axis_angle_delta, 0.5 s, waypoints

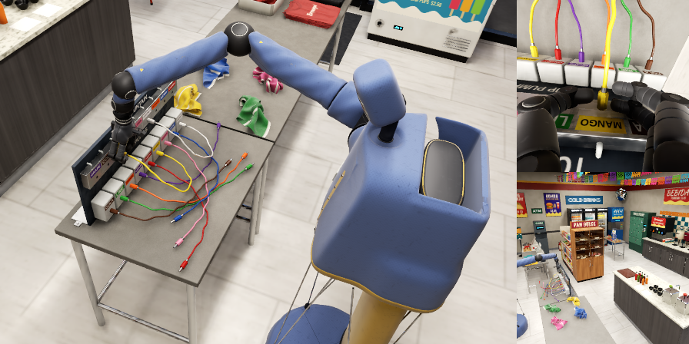R 967 -93 233, 10 -1 -99, 0 100 -1, 25, tips 0 -24 159, 15 23 160, -15 23 160. Base. Camera 150 1082 1547, 16 -69 -71, -95 -30 8

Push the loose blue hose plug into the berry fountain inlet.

position: -3.9 0.7 4.1; rotation: 0.00 0.77 0.64 6.7; gripper: 2.5; thumb: 0.0 0.0 0.0; index: 0.0 0.0 0.0; middle: 0.0 0.0 0.0
